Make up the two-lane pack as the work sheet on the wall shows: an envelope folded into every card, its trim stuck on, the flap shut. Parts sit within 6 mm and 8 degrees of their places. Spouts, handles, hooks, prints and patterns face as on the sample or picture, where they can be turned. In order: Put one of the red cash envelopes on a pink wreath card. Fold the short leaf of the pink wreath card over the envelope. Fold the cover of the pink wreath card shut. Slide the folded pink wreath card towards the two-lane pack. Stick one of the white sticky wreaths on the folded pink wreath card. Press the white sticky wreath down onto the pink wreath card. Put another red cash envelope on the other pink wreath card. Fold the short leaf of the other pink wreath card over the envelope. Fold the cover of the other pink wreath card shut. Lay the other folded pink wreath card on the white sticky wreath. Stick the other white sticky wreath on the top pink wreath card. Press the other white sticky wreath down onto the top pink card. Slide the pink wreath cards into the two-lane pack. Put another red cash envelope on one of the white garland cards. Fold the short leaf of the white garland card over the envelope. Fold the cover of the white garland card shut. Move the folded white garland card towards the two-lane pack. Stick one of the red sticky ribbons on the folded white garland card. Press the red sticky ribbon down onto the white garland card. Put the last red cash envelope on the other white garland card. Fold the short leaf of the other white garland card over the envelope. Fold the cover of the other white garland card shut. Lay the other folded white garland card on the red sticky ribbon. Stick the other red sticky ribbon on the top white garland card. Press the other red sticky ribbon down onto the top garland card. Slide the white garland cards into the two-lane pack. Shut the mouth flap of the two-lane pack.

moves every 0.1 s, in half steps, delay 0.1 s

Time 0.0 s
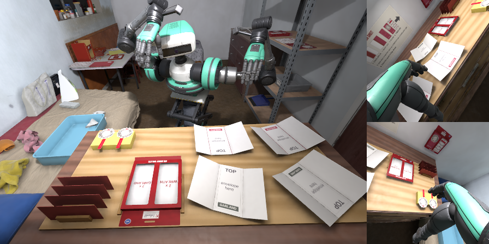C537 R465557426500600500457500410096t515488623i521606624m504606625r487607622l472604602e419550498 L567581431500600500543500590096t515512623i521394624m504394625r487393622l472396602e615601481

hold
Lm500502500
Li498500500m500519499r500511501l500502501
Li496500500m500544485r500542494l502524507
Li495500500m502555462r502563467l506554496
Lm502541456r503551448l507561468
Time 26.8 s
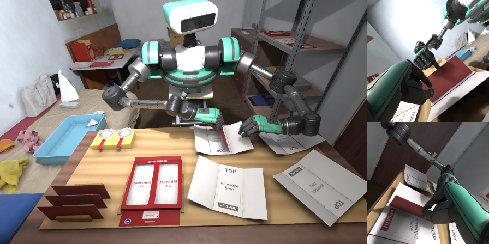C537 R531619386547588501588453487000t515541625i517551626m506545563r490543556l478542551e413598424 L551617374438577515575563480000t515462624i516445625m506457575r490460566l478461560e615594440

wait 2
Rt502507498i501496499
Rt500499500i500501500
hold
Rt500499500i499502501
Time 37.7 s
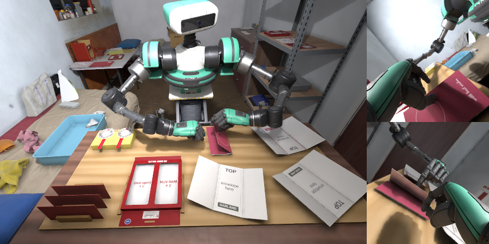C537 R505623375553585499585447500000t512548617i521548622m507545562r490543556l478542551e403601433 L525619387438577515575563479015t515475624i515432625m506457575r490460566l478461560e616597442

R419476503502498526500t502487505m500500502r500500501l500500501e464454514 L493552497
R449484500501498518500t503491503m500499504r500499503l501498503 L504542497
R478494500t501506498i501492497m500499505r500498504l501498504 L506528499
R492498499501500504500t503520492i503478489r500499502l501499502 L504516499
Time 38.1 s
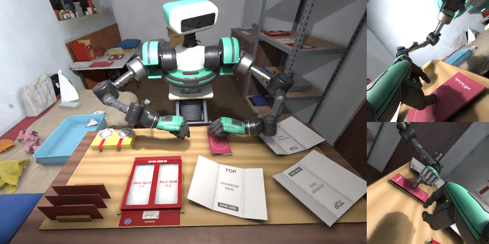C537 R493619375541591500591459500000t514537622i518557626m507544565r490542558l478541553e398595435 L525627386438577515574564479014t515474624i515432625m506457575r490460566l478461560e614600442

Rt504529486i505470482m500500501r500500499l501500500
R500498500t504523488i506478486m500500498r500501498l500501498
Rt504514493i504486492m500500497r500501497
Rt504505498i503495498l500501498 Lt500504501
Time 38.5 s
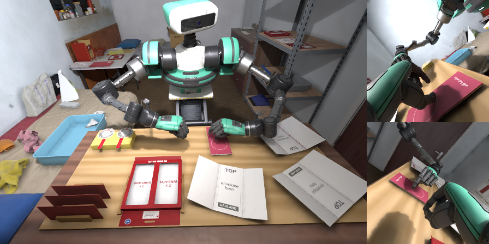C537 R493619375540591500591460500000t512544619i517551623m507545564r490542557l478541552e398595435 L525628386438577515574563479012t515472624i515432625m506457575r490460566l478461560e614600442

Rt502496501i501502501m500500497r500501498l500501498 Lt500505501
R496498503500502500500t501493502i501505503 L498496500t499510501i500496500
R487496508504508497500t500489502i499510503m500500502r500499502l500499501 L494482503t499517500i500490500
R468490515508516497500t500484503i498516503m500498507r500499504l501498505 L490466504t500525499i500485500
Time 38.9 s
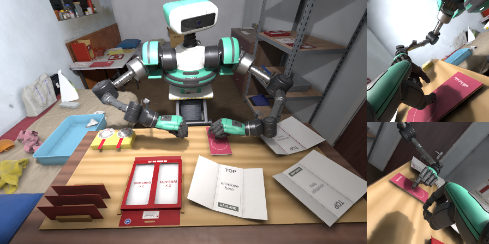C537 R492619376541591500591459498000t514537621i518557626m507544562r490543556l478542550e397594436 L524627386438577515575563479020t515478624i515428625m506457575r490460566l478461560e614600442

R441484526513526494500t501484502i498516501m500499511r500498509l501498506 L485456505t500529498i500483500
R414482534517534491500t501489502m499500509 L481452505499498496500t500518499i500483500
R391486542517536491500t501495501i499504499r500499505 L479452507498494486500t500511500i500483500e509468494
R377492544515534492500t500499501i499500499l500500502 L487456506494490475500t500507500i500483498
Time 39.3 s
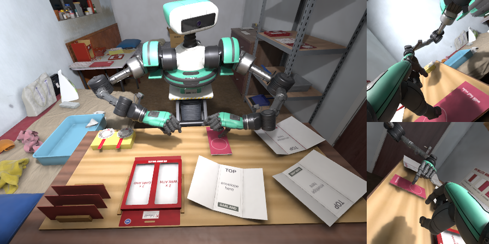C537 R477616382545589500586456475021t514522624i516572627m506544573r490541564l479540556e384590452 L521618387441580514577560480059t515505623i515405626m506457575r490460566l478461560e615596441

R372496547513530490500t500501500m500500501r500500502 L501474506491484457500t500506500
R370500547513528490500l500500502 L514496502491480445500t500505500
R368502548513528490500 L528514498492478438500
R373502545513526490500t500501500e494416600 L536524494494478440500
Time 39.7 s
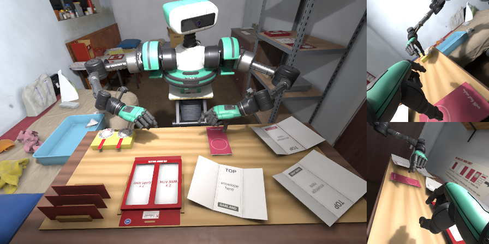C537 R451615391551586497576454454020t514523624i515571626m506543574r490541566l478540558e376573477 L525617387471596503595529488071t515512623i515395624m506457575r490460566l478461560e618586441

R395500537509522491500l500499501e503448579 L530524495495484456500
R415500528507518491500e504486564 L519522495497490470500
R427502526507516493500l501499501e505506556 L512520496499494480500
R414504530507520491500e508518564 L508520497499494484500
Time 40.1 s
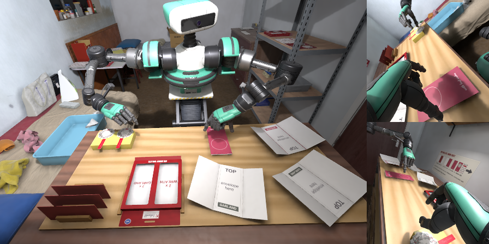C537 R433615397555583494565452441019t515523624i515571626m506543574r490541566l478539560e377567491 L530622386495600500600505497071t515512623i515395624m506457575r490460566l478461560e618583439

R391502538508528487500e513526583 L504516499500496490500
R383508543510532484500e519532580 L502512502
R399516539508530485500e518532564 Le500496500
R431526525506522489500e514524538
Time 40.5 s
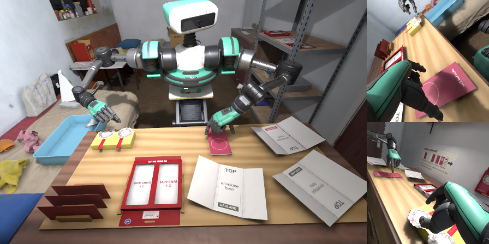C537 R412617405561578486546450427019t515523624i515571626m506543574r490541566l479539560e380573506 L531625386500600500600500499071t515512623i515395624m506457575r490460566l478461560e618583439

R465516510503512495500e508516523 L500494498498500500500
R487518506e503512508
R496504501500502500500e500502502 L500498500
R500502500
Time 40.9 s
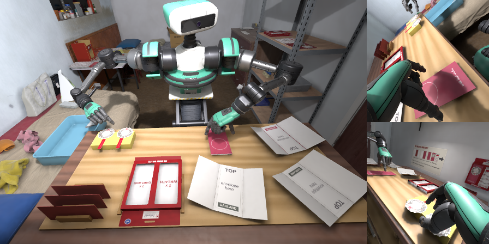C537 R407620406562576484541450424019t515523624i515571626m506543574r490541566l479539560e381575509 L531625386500600499600500499071t515512623i515395624m506457575r490460566l478461560e618582439

hold
hold
hold
hold
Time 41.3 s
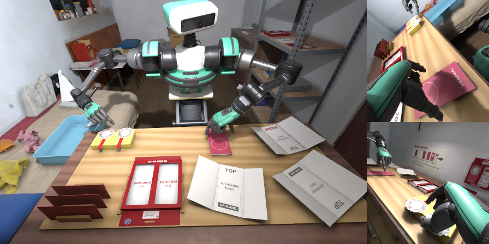C537 R407620406562576483541450423019t515523624i515571626m506543574r490541566l479539560e381575509 L531625386500600499600500499071t515512623i515395624m506457575r490460566l478461560e618582439

hold
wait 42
L500506500
L500514500
L500526500
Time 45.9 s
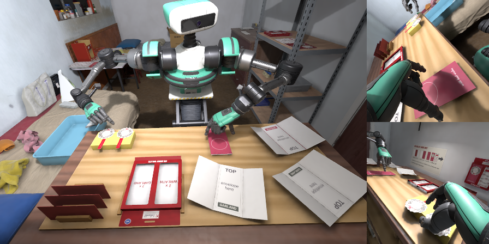C537 R407620406562576483541450423019t515523624i515571626m506543574r490541566l479539560e381575509 L531626386500600499600500499071t515512623i515395624m506457575r490460566l478461560e618582439

L500532500
L500534502
L500528502
L500518500
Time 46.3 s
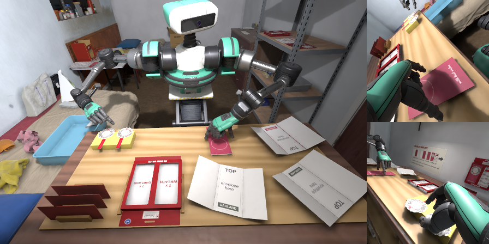C537 R407620406562576483541450423019t515523624i515571626m506543574r490541566l479539560e381575509 L531632386500600499600500499071t515512623i515395624m506457575r490460566l478461560e618585440

L500510500
hold
hold
hold
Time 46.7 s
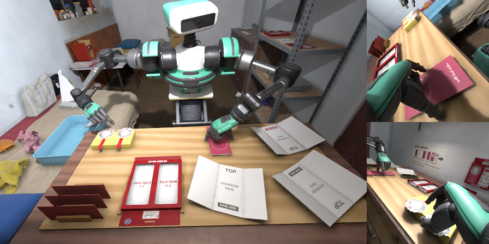C537 R407620406562576483541450423019t515523624i515571626m506543574r490541566l479539560e381575509 L531634386500600499600500499071t515512623i515395624m506457575r490460566l478461560e618585440

hold
Lt500493501i500512502
Lt500487501i500517502
Lt500486501i500516501
Lt500492501i500506500
L500500500t500499501i500504501m500500499l501500499
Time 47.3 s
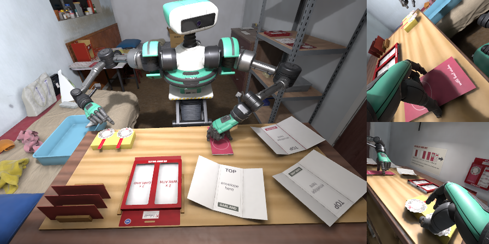C537 R407620406562576483541450423019t515523624i515571626m506543574r490541566l479539560e381575509 L531634386500600499600500499057t515504625i515407625m506457575r490460566l478461560e618585440

Lt500498501i500508502m500500497r500500497l501500497
hold
Lt500492501i500507500m500500497r500500497
Lt500491501m500500497r500500497l500500498
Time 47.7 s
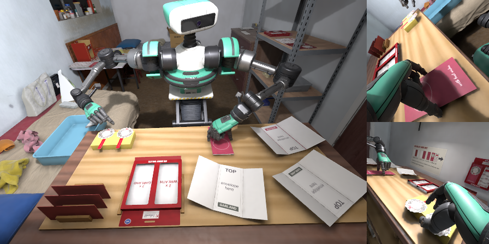C537 R407620406562576483541450423019t515523624i515571626m506543574r490541566l479539560e381575509 L531634386500600499600500499059t515507625i515409626m506457572r490460563l479461557e618585440

Lm500500497l500500498
L500496500m500500497r500500497l500500498
L500490500t500493501i500507501m500500497l501499498
L496478501
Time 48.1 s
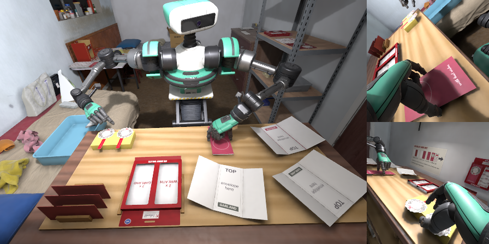C537 R407620406562576483541450423019t515523624i515571626m506543574r490541566l479539560e381575509 L531633386500600499600500499057t515505625i515408625m506457568r490460560l479461555e618585440

L488462502i501508501m500500497r500499498l500499498
L466450501
L436444502502502500500e467480459
L405452501m500499499r499499499l500499499e448482442
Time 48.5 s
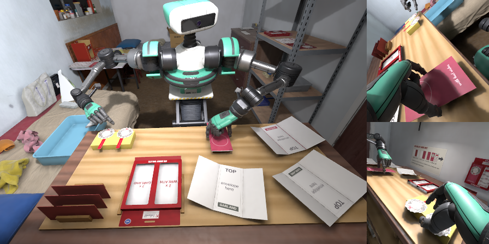C537 R407620406562576483541450423019t515523624i515571626m506543574r490541566l479539560e381574509 L527626386500600499600500499057t515505624i515408626m506457565r490459558l479459553e615583435

L383468503502500500500e430488432
L373490504e420498432
L373500504e415500439
L393508503500500502500e423502452
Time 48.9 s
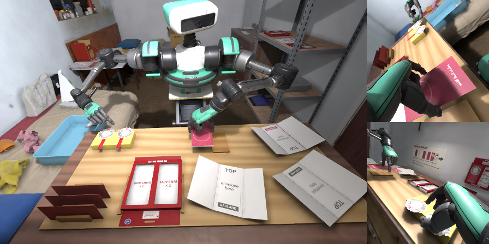C537 R407620406562576483541450423019t515523624i515571626m506543574r490541566l479539560e381575509 L504621387501600501600499498058t515505624i516408626m506456564r490459557l478458552e599581422

L423510502
L456508501
hold
hold
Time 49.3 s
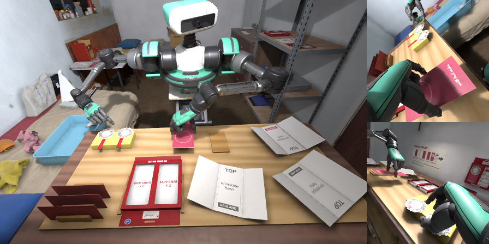C537 R407620406562576483541450423019t515523624i515571626m506543574r490541566l479539560e381575509 L491622387501600501600499498058t515505624i516408626m506456564r490459557l478458552e591581417

hold
hold
B500499500
B500492500
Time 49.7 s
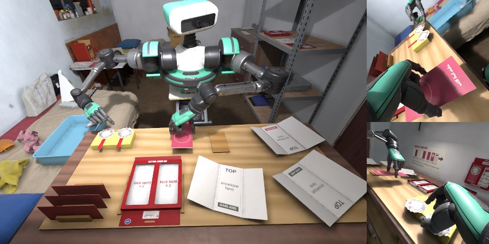C537 R407620406562576483541450423019t515523624i515571626m506543574r490541566l479539560e381575509 L490623387501600501600499498058t515505624i516409626m506456564r490459557l478458552e591582417

B500480500
B500469500
B500468500
B500477500
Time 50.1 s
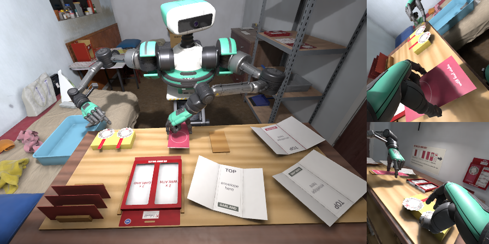C537 R399620406562576483541450423019t515523624i515571626m506543574r490541566l479539560e371575509 L482622387500600501600500498057t515505624i516409626m506456564r490459557l478458552e581582417

hold
hold
hold
Lt501493501r500499500
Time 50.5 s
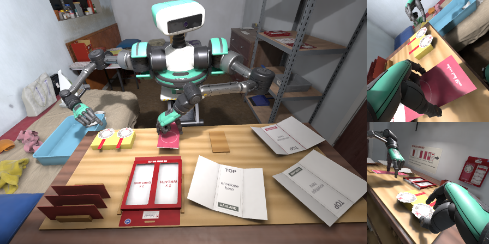C537 R394620406563576483540450423019t515523624i515571626m506543574r490541566l479539560e368575509 L477623387501600501600499498056t515504625i516410626m506456564r490459557l478458552e579582417

hold
hold
hold
hold
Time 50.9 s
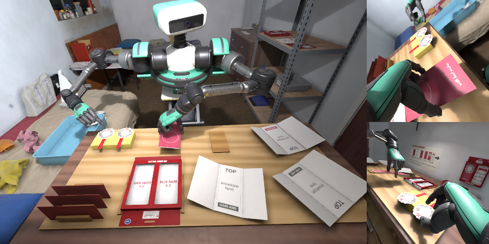C537 R394620406563576483541450423019t515523624i515571626m506543574r490541566l479539560e368575509 L478623387501600501600499498056t515504625i516410626m506456564r490458557l478458552e579582417

hold
hold
R500506500 L498506500500500498500
R500512500 L498514498499500496500
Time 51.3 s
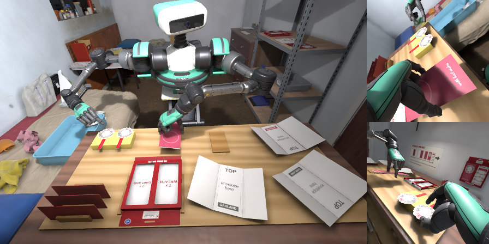C537 R395620406562576483541450423019t515523624i515571626m506543574r490541566l479539560e368575509 L478623387501600500600499498056t515504625i516410626m506456564r490458557l478458552e579582417

R502522498e500518498 L498528498499500492500
R502530498e499526494 L497538496498500488500
R503534493e496522488 L495544493500498486500
R502530489e496514486 L494540487500498486500
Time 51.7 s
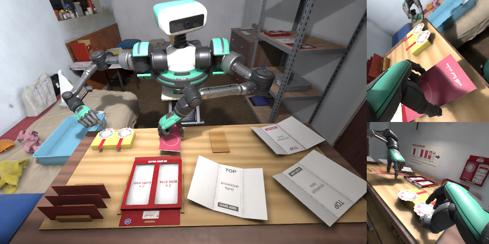C537 R395625405563576483541450424019t515523624i515571626m506543574r490541566l479539560e368579507 L478629386507600500600493498056t515504625i516411626m506456564r490458557l478458552e576582416

R503518483e495514485 L497530480500500490500t500494501i500505500
R505512481e495514485 L500524476501500494500i500504499
R500500500 L502500500500500500500t499501499i498499499m500501510r500502509l501503508
L501500508t499497499i497498500
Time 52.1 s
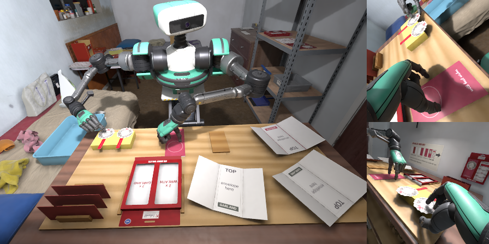C537 R396628403563576483541450424019t515523624i515571626m506543574r490541566l479539560e367581505 L477633383512599500599488498044t516496626i517418626m506456565r490458558l478459552e572583415

Lt500495499i499498500
Lt500502500i500502500r500500502l500500501
L500500500t500498500i501507500m500500498r500500498l500499498
Lt500498500m500500497l501500498
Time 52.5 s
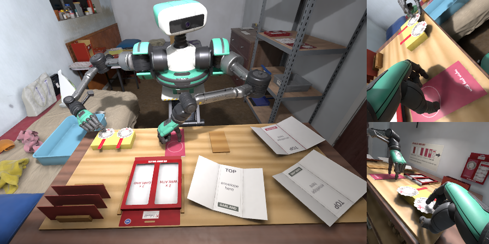C537 R395629404562576483541450423019t515523624i515571626m506543574r490541566l479539560e368581506 L477633385512599500599488499043t515495625i515417625m506457574r490460566l479461560e573583415

L502496500500500502500t500499500i500501500
L502490500499498504500t500510500i500486501m500500501r500500501
L506486497499498508500t500518499i500478500m500500503r500500502l500500501
L511484492498498511500t500517498i500478498
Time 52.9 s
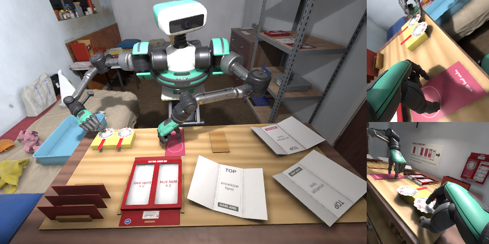C537 R395629404562576483541450423019t515523624i515571626m506543574r490541566l479539560e368581506 L477632384510600500600490499049t515499625i515412627m506457572r490460565l479461558e574583415

L516490487498498511500i500487497l500500501
L519496483500498510500i500494498
L521504480501498508500
L519508481499498506500
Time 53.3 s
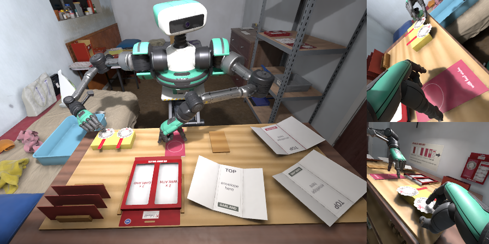C537 R395629404562576483541450423019t515523624i515571626m506543574r490541566l479539560e368581506 L480630382502600499600498500070t515512623i515397625m506457574r490460566l479461559e579585418

L512512488
L507514493
L504514497
L502512500
